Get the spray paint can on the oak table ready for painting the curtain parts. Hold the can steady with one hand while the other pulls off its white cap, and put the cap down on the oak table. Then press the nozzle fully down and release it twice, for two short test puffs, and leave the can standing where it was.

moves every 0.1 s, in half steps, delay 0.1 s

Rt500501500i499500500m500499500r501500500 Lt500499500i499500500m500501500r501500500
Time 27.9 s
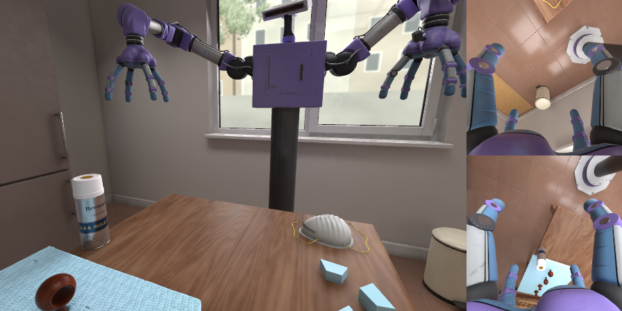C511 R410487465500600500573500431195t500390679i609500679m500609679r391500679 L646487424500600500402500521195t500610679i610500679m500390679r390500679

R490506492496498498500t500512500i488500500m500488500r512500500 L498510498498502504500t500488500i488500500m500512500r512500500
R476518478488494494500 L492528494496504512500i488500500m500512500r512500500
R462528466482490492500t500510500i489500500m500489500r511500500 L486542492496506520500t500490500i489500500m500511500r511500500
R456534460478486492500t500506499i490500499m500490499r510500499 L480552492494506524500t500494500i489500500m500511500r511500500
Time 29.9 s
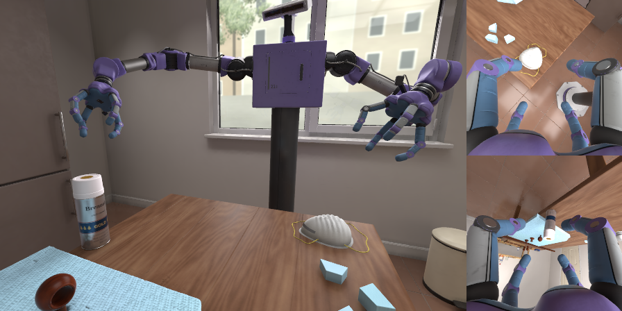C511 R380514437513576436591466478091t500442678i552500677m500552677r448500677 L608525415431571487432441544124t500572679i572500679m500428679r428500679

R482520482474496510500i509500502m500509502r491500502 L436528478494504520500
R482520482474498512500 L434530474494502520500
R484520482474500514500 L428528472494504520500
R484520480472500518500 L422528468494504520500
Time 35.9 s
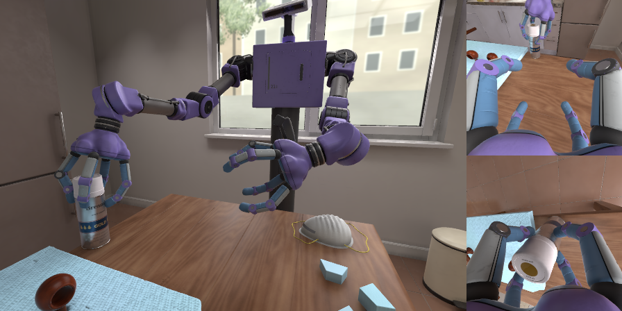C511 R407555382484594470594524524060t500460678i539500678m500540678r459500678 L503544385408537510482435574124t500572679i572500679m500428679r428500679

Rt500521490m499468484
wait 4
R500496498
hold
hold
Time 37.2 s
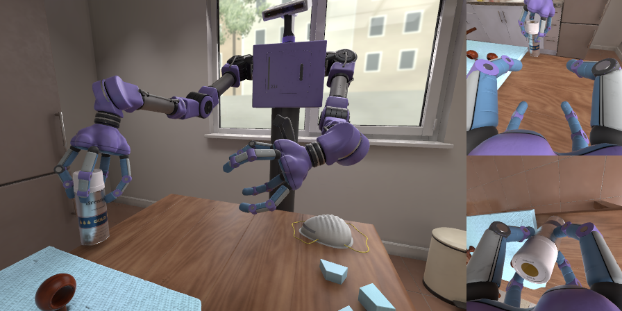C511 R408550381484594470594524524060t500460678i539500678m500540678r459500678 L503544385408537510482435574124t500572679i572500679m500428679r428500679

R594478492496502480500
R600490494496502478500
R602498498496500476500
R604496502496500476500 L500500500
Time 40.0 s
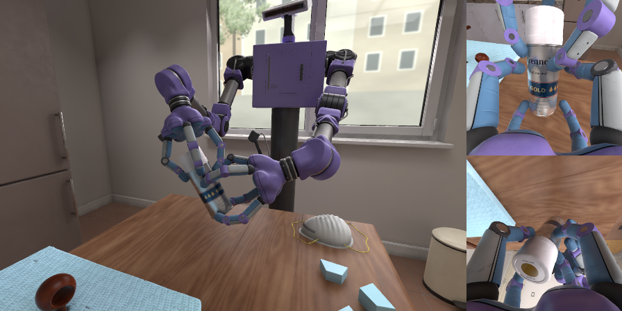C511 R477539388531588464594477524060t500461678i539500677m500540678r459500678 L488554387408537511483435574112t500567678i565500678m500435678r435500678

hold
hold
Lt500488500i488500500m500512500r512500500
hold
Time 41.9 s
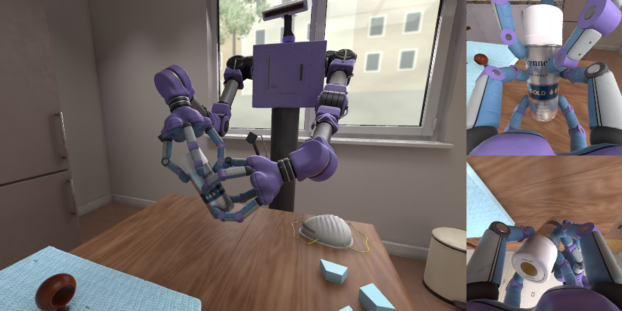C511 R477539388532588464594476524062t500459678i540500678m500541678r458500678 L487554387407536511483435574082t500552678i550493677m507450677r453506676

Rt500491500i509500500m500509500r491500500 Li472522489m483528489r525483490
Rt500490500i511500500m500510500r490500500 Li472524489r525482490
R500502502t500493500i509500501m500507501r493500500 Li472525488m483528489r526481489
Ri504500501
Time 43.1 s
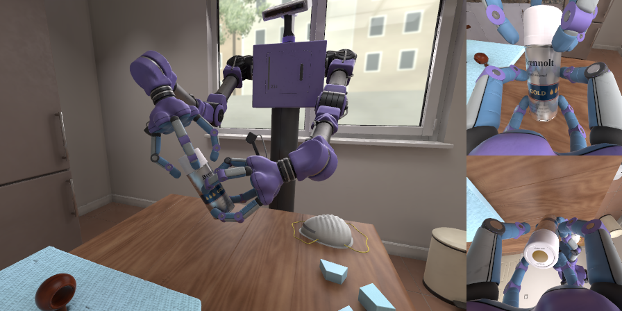C511 R473532389545588486587460528083t500449679i552500679m500551679r449500679 L487554387408537510482435574083t500552678i550493677m506450677r453505677

R494488500510494494500
Lt501478491m476529487
hold
hold
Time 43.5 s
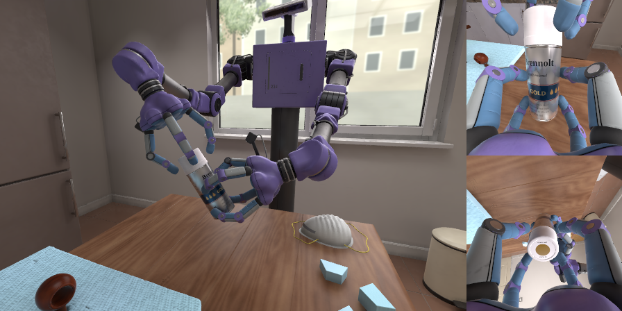C511 R471530389549587494584455529083t500449679i552500679m500551679r449500679 L487554387408537510482435574083t500552678i550493677m506450677r453505677

Rt500511500i488500500m500488500r511500500
Rr512500500
Rt500512500i488500500m500487500r512500500
Rt500505500i494500500m500494500r505500500
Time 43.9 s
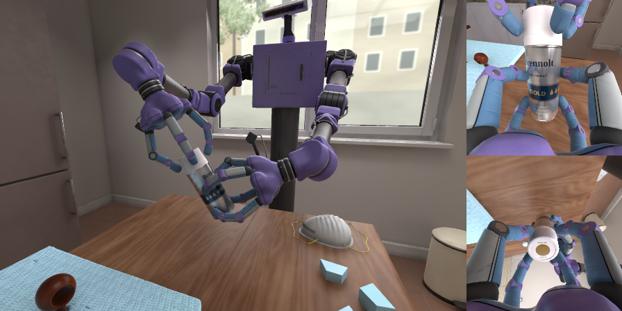C511 R471530389549587493584455529062t500458679i541500679m500540679r458500679 L487554387408537511483435574083t500552677i549493677m506450677r452505677

Rt500499500i495500500m500494500r499500500
R500500500t500505498i494500498m500492497r508500498
Rt500516494i481500492m500479491r522500491
Rt500525489i469500484m500468483r535500483
R498494500t500527487i466500481m499464480r537500480
R492488502r536500482
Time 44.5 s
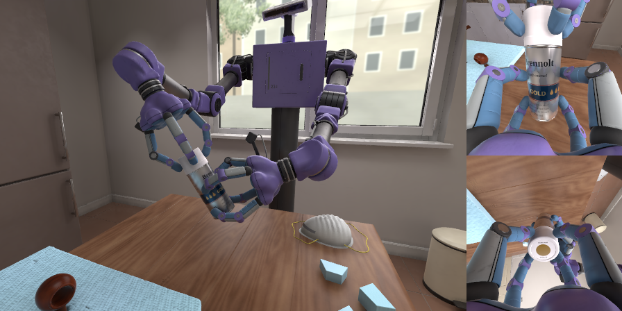C511 R471530389549587493584455529057t500460679i537500678m501538679r460500679 L487554387408537511483435574083t500552677i549493677m506450677r452505677

R488480502
R484472502i467499482
R480464502
R480464504 Lt501477492m476529487
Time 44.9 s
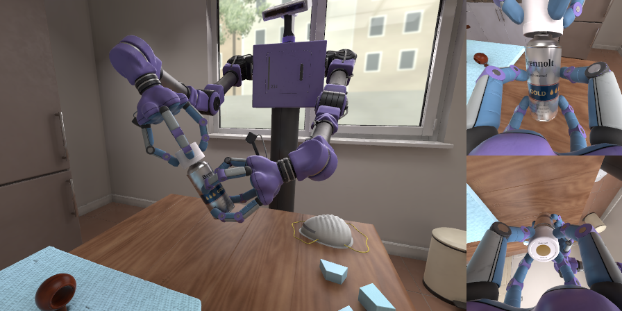C511 R469525389549587493584455529057t500461678i537500678m500537679r460500678 L487555387408537510483435574083t500552677i549493677m506450677r452505677

R482470502
R490484500
hold
hold
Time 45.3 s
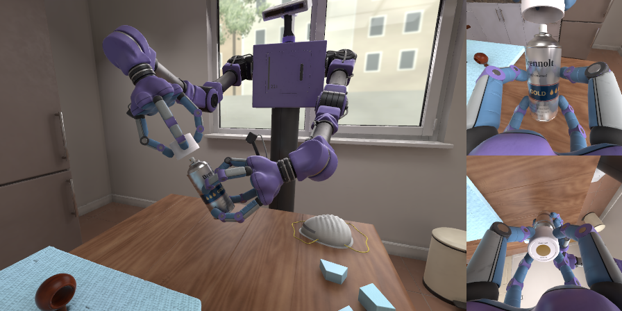C511 R466521389549587493584455529057t500461678i537500678m500537679r460500678 L487554387408537510482435574083t500552677i549493677m505450677r452505677

hold
hold
R502500502
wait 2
Lt501477492
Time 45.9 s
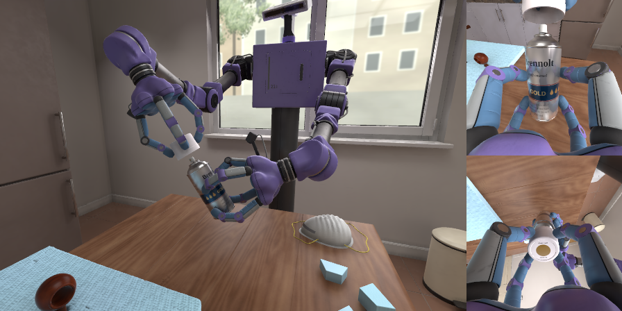C511 R466521390549587493584455529057t500461678i537500678m500537679r460500678 L487554387408537510482435574083t500552677i549493677m505450677r452505677

Lt501477492
R496502500 Lt501477492
R476514498 Lt501477492
R452528498 Lt501477492
R430544498500500502500 Lt501477492
R418558502500500508500i467498483m498464481r536500482 Lt501477492
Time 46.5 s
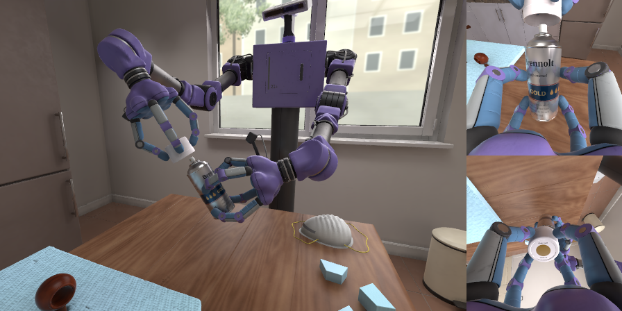C511 R462524389549587494584455529057t500461678i537500678m500537679r460500678 L487554387408537510482435574083t500552677i549493677m505450677r452505677

R424570514502500520500 Lt501477492
R434582528502502530500 Lt501477492
R446588536504502536500 Lt501477492
R448590540504500538500 Lt501477492
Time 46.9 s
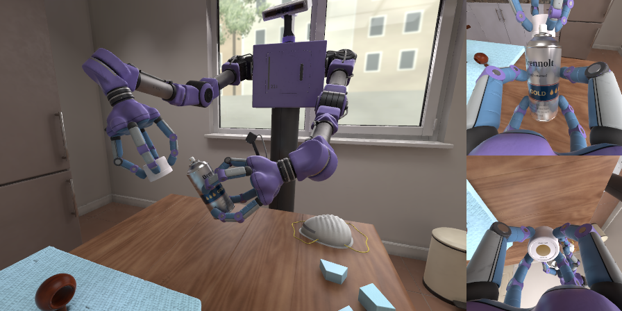C511 R444541393536593496590467528057t500461678i537500678m500537679r460500678 L487554387408537510482435574083t500552677i549493677m505450677r452505677

R450588542504500538500 Lt501477492
R452588546504500536500 Lt502477492
R458590544504500532500 Lt502477492
R466592540502500528500 Lt502477492
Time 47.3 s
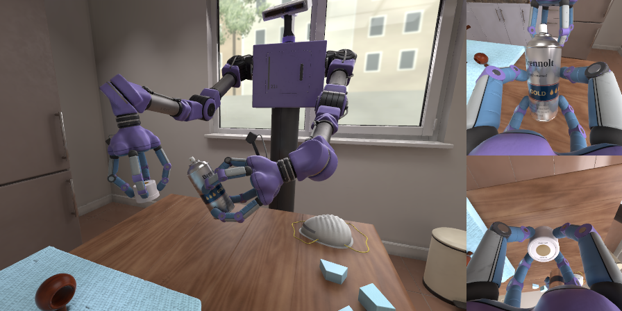C511 R434557401514599499595487528057t500461678i537500678m500537679r460500678 L487554387408537510483435574083t500552677i549493677m505450677r452505677

R480584524502500518500 Lt502477492
R494568510500500508500 Lt502477492
R500546502 Lt502477492
R500530502 Lt502477492
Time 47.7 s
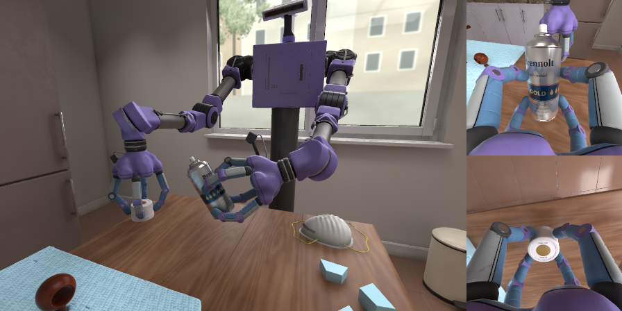C511 R428574406501600500596499528057t500461678i537500678m500537679r460500678 L487554387408537510482435574083t500552677i549493677m505450677r452505677

R500514500i468497483m498464480 Lt502477492
Lt502477492
Lt502477492
Lt502477492
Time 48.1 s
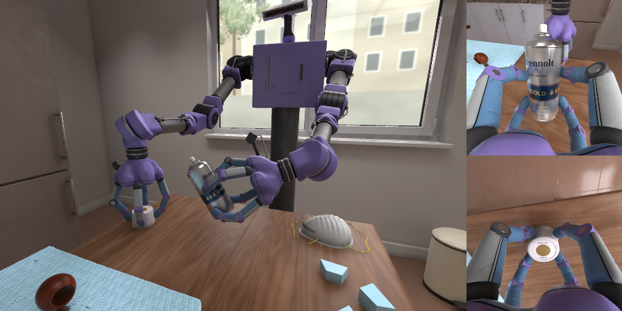C511 R429578407500600500596500528057t500461678i537500678m500537679r460500678 L487554387408537510482435574083t500552677i549493677m505450677r452505677

Lt502477492
R500502500 Lt502477492
R500504500 Lt502477492
Lt502477492
Lt502477492
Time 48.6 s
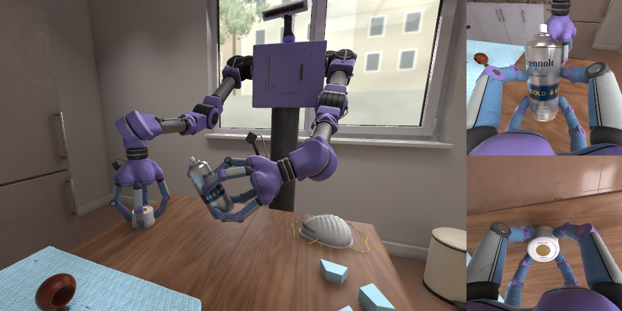C511 R428579406500600500596500528057t500461678i537500678m500537679r460500678 L487554387408537510482435574083t500552677i549493677m505450677r452505677

Lt502477492
Lt502477492
R500502500 Lt502477492
R500504500 Lt502477492
R500506500 Lt502477492
Lt502477492
Lt502477492
Lt502477492
Lt502477492
Rt500519492i475497489m497472487r528500488 Lt502477492
Rt500507498i491499497m499490497r510500497 Lt502477492
Rt500499500i501500500m500501500r499500500 Lt502477492
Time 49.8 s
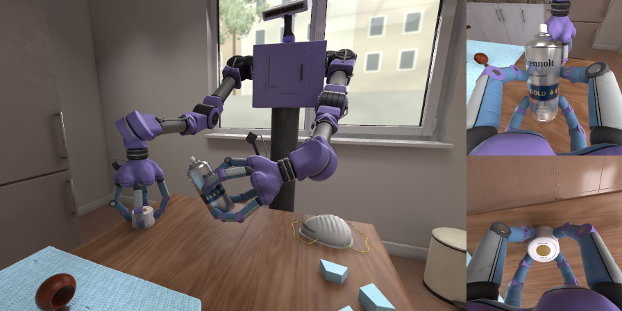C511 R428579406500600500596500528057t500461678i537500678m500538679r460500678 L487554387408537510482435574083t500552677i549493677m505450677r452505677

Rt500497500i503500500m500503500r497500500 Lt502477492
Rt500495500i505500500m500504500r495500500 Lt502477492
Rt500486500i516499500m500516499r486500500 Lt502477492
Rt500487500 Lt502477492
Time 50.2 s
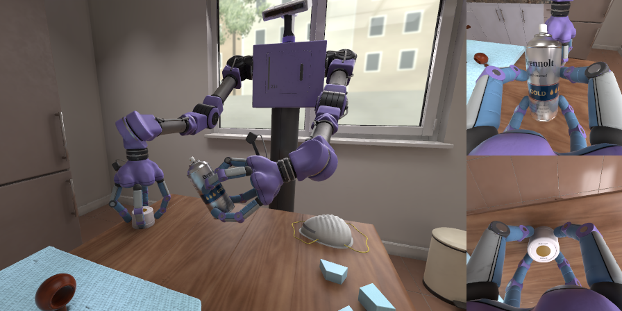C511 R428580406500600500596500528064t500457679i540501678m500541679r457500679 L487554387408537510482435574083t500552677i549493677m505450677r452505677

Rt500492500i510500500m500510500r492500500 Lt502477492
Rt500499500 Lt502477492
Lt502477492
R500496500t500497500i504500500m500503500r497500500 Lt502477492
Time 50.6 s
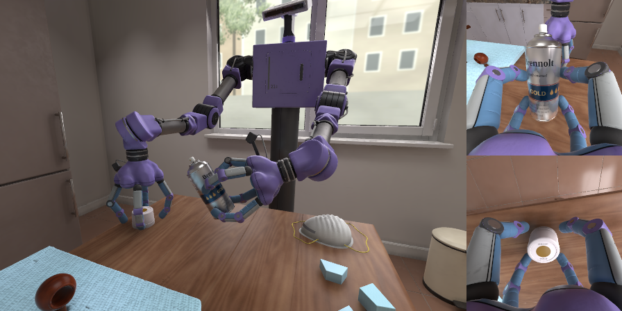C511 R428580406500600500596500528088t500446679i553500678m500554679r446500679 L487554387408537510482435574083t500552677i549493677m505450677r452505677

R500476500 Lt502477492
R502452498 Lt502477492
R506426492496502498500 Lt502477492
R514410486492502494500 Lt502477492
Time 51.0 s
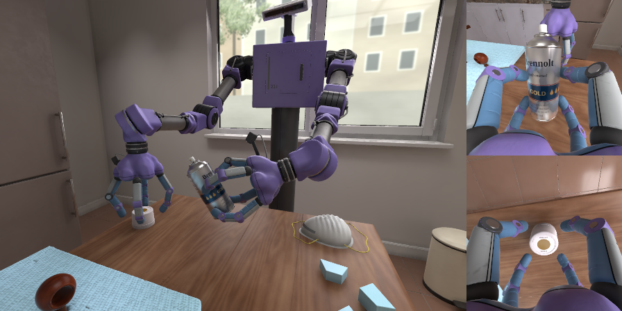C511 R429573406500600499596500528094t500443679i557500679m500557679r443500679 L487554387408537510483435574083t500552677i549493677m505450677r452505677

R522406478486504486500 Lt502477492
R532410468482504480500 Lt502477492
R538414464478504478500 Lt502477492
R542414462478504478500 Lt502477492
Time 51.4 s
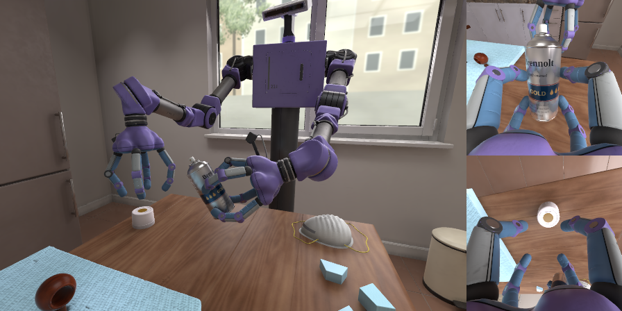C511 R435553400510599487596494526095t500443679i557500679m500557679r443500679 L487554387408537511483435574083t500552677i549493677m505450677r452505677

R546418464478506476500 Lt502477492
R550420464476506476500 Lt502477492
R556422470478504478500 Lt502477492
R564426478482502480500 Lt502477492
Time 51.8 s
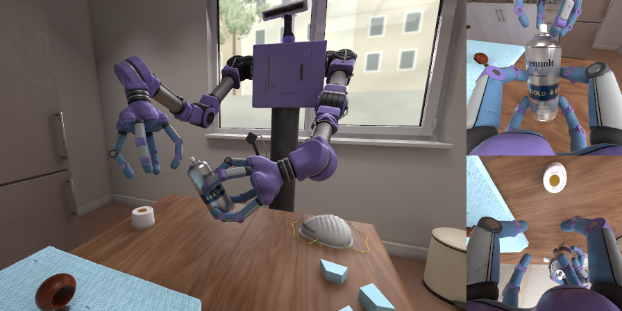C511 R447533391525592468595482524095t500443679i557500679m500557679r443500679 L487554387408537511483435574083t500552677i549493677m505450677r452505677

R576436488490502486500 Lt502477492
R580446496494502492500 Lt502477492
R570460500 Lt502477492
R550472502 Lt502477492
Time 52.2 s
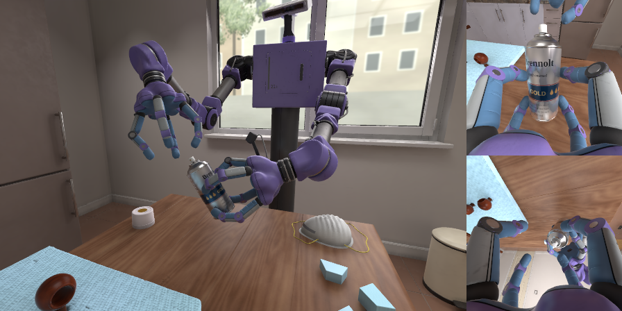C511 R462521390530588463595478523095t500443679i557500679m500557679r443500679 L487554387408537511483435574083t500552677i549493677m505450677r452505677

R526486502 Lt502477492
Lt502477492
Lt502477492
Lt502477492
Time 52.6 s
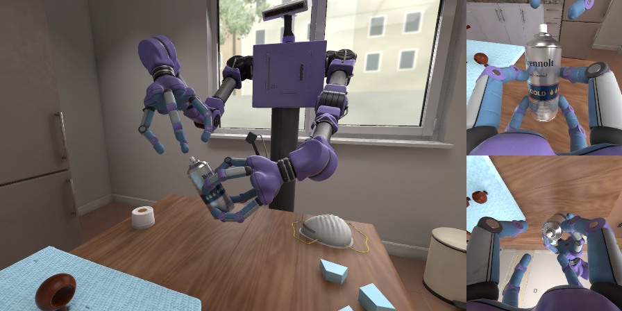C511 R466519390531588463594477523095t500443679i557500679m500557679r443500679 L487554387408537510482435574083t500552677i549493677m505450677r452505677

R502502500 Lt502477492
R508516498500500498500 Lt502477492
R518532498 Lt502477492
R526550498498500496500 Lt502477492
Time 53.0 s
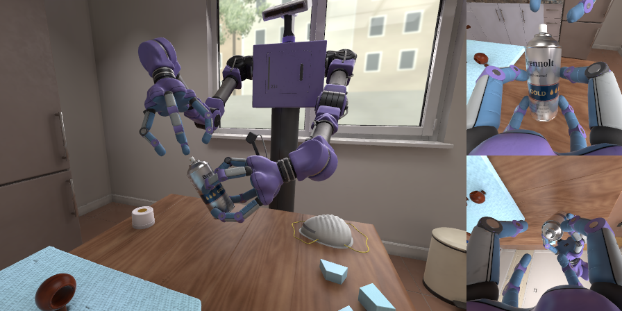C511 R467522390531588463594476523095t500443679i557500679m500557679r443500679 L487554387408537510482435574083t500552677i549493677m505450677r452505677

R532560496496500496500t500505500i496500500m500495500r505500500 Lt502477492
R534562496498500496500 Lt502477492
R534556496i496500500 Lt502477492
R526546496t500505499i492500499m500492498r508500498 Lt502477492
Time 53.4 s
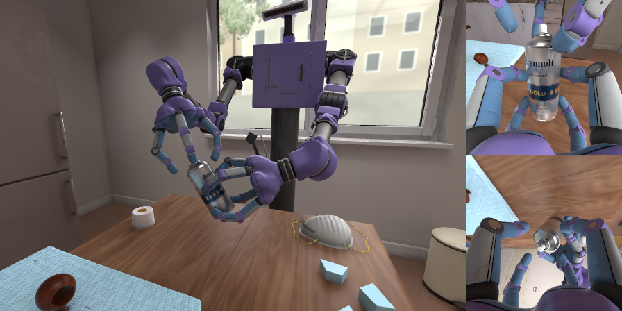C511 R475535389534586462593474524086t500447679i554500678m500553679r447500679 L487554387408537510482435574083t500552677i549493677m505450677r452505677

R520534496t500501500i500500501m500499500r501500500 Lt502477492
R512518498i500500501m500501500r499500500 Lt502477492
Rt500498501 Lt502477492
Lt502477492
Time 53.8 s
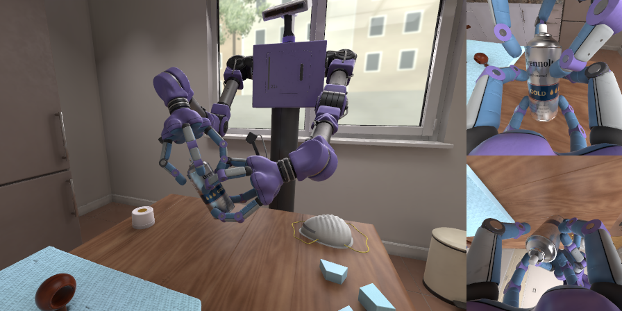C511 R477540388534586462594474524084t500448679i552500679m500552679r448500679 L487554387408537510482435574083t500552677i549493677m505450677r452505677

Rt500506500i493500499m500494500r506500500 Lt502477492
Rt500513499i487500499m500489500r511500500 Lt502477492
Rt500513500i487500500m500489500r512500500 Lt502477492
Rt500511500i488500500m500488500r512500500 Lt502477492
Rt500503498i496500498m500495498r505500498 Lt502477492
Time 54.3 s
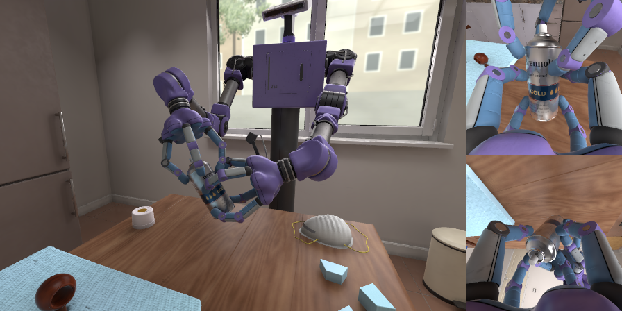C511 R477540388534586462594474524064t500458679i541500679m500542679r457500679 L487554387408537510483435574083t500552677i549493677m505450677r452505677

Rt500512493i483500491m500483492r519499491 Lt502477492
Rt500521489i471500484m500471485r531499484 Lt502477492
Rt500523489i468500484m500469484r534500483 Lt502477492
Ri470500485r533500484 Lt502477492i472525488
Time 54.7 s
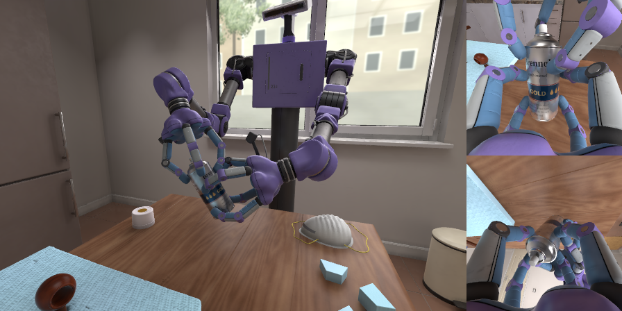C511 R477540388534586462593474524060t500460678i539500677m500540677r459500678 L487554387408537511483435574083t500552677i549493677m506450677r452505677

Lt502477492
Rr532499484 Lt502477492
Lt502477492
Lt502477492
Lt501483495i477517492m484524491r522485492
Lt500494498i492504498m496508498r507496498
Lt500501500i501500500m500499500r499500500
Lt500503500i503500500m499497500r497499500
Lt500505500i505501500m499495500r495499500
Lt500517500i518505501m495482500r479496501
Lt500519501i519506502m495479501r476495502
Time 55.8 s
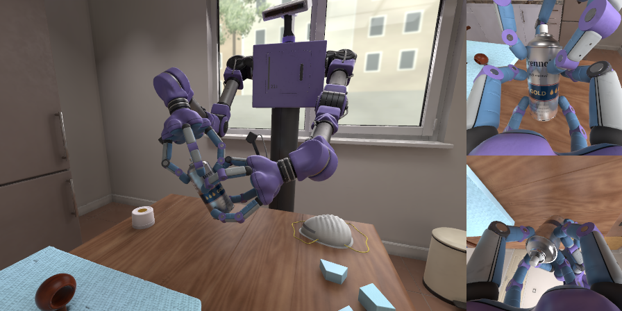C511 R477540388534586462594474524060t500460677i540500677m501540677r459500677 L487554387408537511483435574098t500560678i556494677m505443678r445505677

Lt500512501i513506502m495486501r484495502
Lt500501501m497496501r495497501
Lr501499500
R496498500 L502500500
R478502492500502504500 L510494500
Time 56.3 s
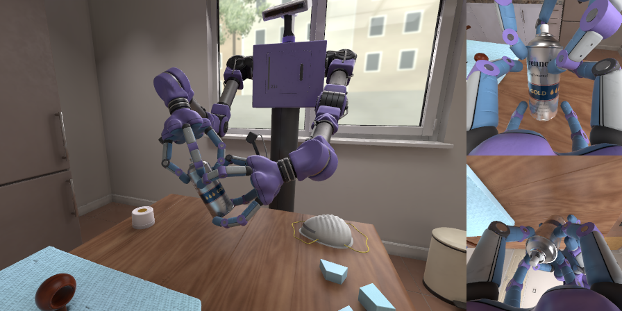C511 R477540388534586462594474524060t500460677i540500677m501540677r459500677 L487554387408537510483435574121t500570679i570499679m500430679r430500679

R456508484500502510500 L524486498
R432512478500502516500m498470486r532497485 L546474494
R412514474500502520500 L566464492t500506500i506500500m500494500r494500500
R402512474500504522500 L576458492t500510500i510500500m500490500r490500500
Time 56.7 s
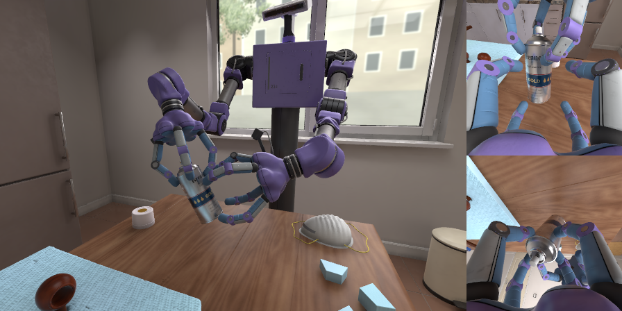C511 R469542385528588462595480523060t500460677i539500677m501540677r459500677 L492551386408537510482435574120t500570679i570499679m500430679r430500679

R400510478500504522500 L576456492
R400508484502502524500 L562464494
R398506488502502524500 L544474496
R398504492504500524500 L520486498
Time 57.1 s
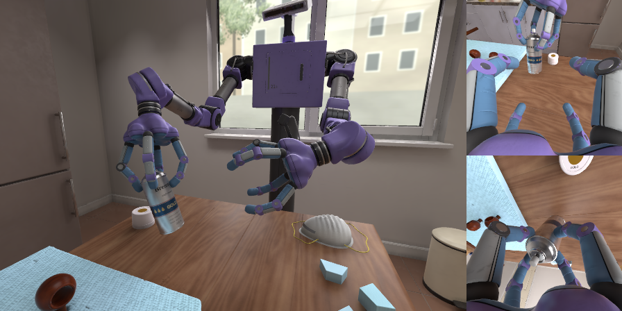C511 R447545381513592463597495522060t500460677i539500677m500540677r459500677 L508543384408537510482435574139t500579679i579499679m500421679r421500679

R396502498504500524500 L506496500
R398500500504500524500
R398500506504500524500
R404508508506498522500
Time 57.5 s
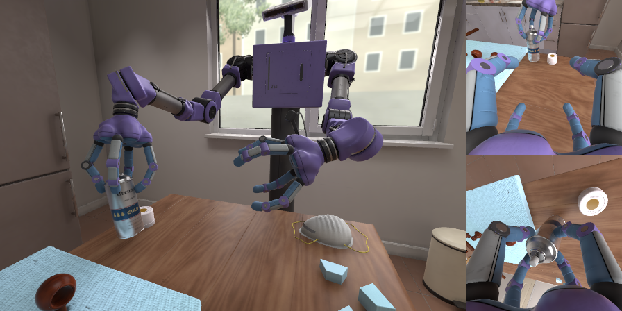C511 R423546380496594467597512522060t500460677i539500677m500540677r459500677 L510541384408537510482435574139t500580679i579499679m500421679r420500679

R414520512506498520500
R446532508504500514500
R480540504
R500536500
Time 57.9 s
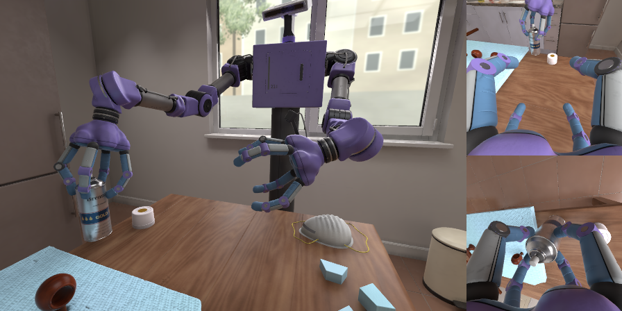C511 R408552382487595471595521524060t500460677i539500677m500540677r459500677 L510541384408537510482435574139t500580679i579499679m500421679r420500679

R502524500
R500510500
hold
Ri470498486m500470486
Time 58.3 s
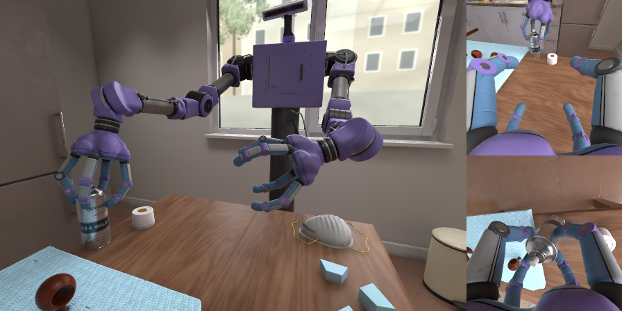C511 R408556381486594470595522524060t500460677i539500677m500540677r459500677 L510541384408537510483435574139t500580679i579499679m500421679r420500679

hold
Rt500517493i477499490m500477490r525498489
Rt500506498i492500497m500492497r509499497
Rt500499500i501500500m500501500r499500500
Rt500497500i503500500m500503500r497500500
Rt500495500i505500500m500505500r496500500
Rt500487501i514500501m500514501r488500501
Rm500513501r488500501
Rm500509501r491500501
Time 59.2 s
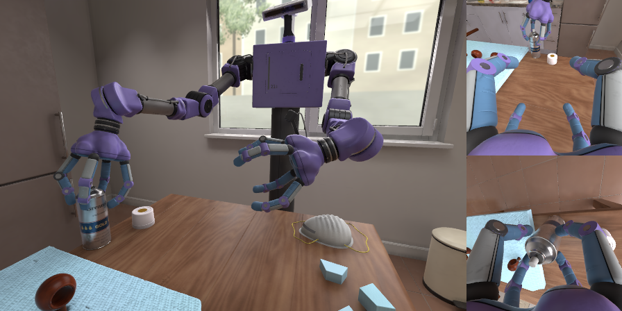C511 R408556382486594470595522524073t500453678i546500678m500546678r453500678 L510541384408537510483435574139t500580679i579499679m500421679r420500679

Rr497500500
hold
R502498500t500496500i505500500m500505500r496500500
R502482500
R500460500
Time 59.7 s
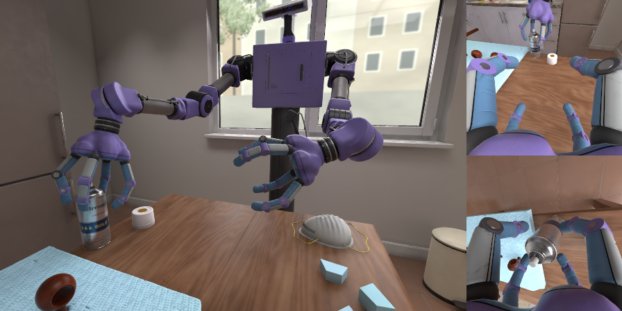C511 R408556382486594470595522524094t500443679i557500678m500557679r443500679 L510541384408537510483435574139t500580679i579499679m500421679r420500679

R498434498500498500500
R500422498504496502500t500499500
R504430500512492506500
R508448500520488510500
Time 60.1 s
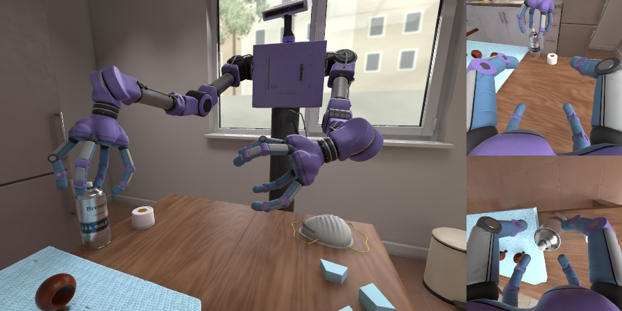C511 R408544381485594471594523525099t500441679i559500678m500560679r441500679 L510541384408537510483435574139t500580679i579499679m500421679r420500679

R510462498524486512500
R510468500524486512500
R510476502518488510500
R506484502514492508500
